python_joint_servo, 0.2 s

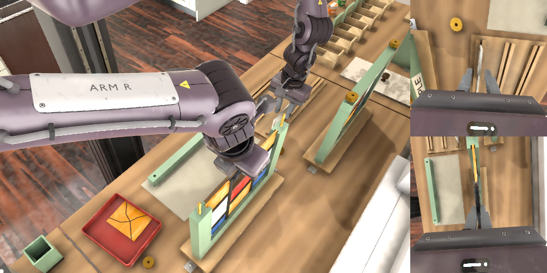R joints 81 29 -105 97 -53 -2 65, 446 -8 238, 0 34 -94, 100 0 0, 8. L joints 67 59 -121 91 -40 -12 30, 367 346 71, 0 0 -100, -100 -1 0, 28. Torso joints 947. Base. Camera 615 -325 766, -41 48 -77, 76 65 0
right.servo_j([1.410, 0.514, -1.835, 1.698, -0.922, -0.039, 1.138])
right.gripper.move(0.008)
left.servo_j([1.177, 1.023, -2.104, 1.581, -0.695, -0.208, 0.529])
left.gripper.move(0.028)
torso.move(0.947)
base.move(0.000, 0.000, 0.000)

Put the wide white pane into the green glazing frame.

right.servo_j([1.394, 0.478, -1.851, 1.664, -0.928, -0.062, 1.137])
right.gripper.move(0.000)
left.servo_j([1.174, 1.023, -2.104, 1.581, -0.691, -0.210, 0.529])
